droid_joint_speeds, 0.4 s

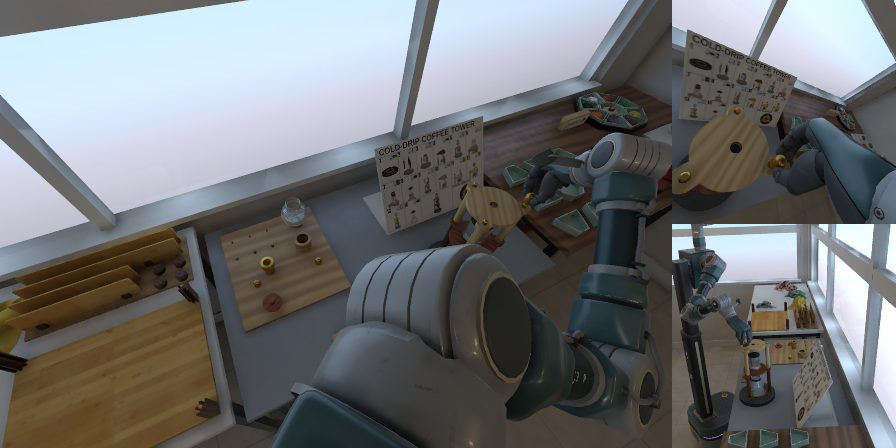R joints -47 18 102 98 53 -79 -7, -88 -677 352, -1 0 -100, 33 -95 0, 14, tips 14 32 124, 23 63 125, 6 60 125, -10 43 56, -22 42 51. Torso joints 852. Base. Head -61 53. Camera 83 -71 845, 29 -53 -80, -88 -48 0

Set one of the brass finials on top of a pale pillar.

[0.02, -0.01, -0.02, -0.02, -0.01, 0.03, -0.02, 1.00, 0.000, 0.000, 0.000, 0.000, 0.000, 0.000, 0.000, 0.000, 0.000, 0.000, 0.000, 0.000, 0.000, 0.000, 0.000, 0.000, 0.000, 0.000, 0.000, 0.00, 0.00]
